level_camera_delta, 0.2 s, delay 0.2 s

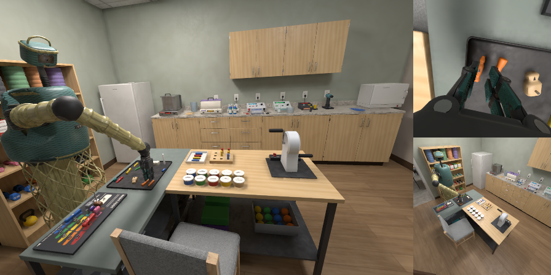R -455 660 1087, 0 100 0, -96 0 30, 24. Base. Camera 712, -2 33 94, 100 6 0

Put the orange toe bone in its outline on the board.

R500503499500500500500 B500500500
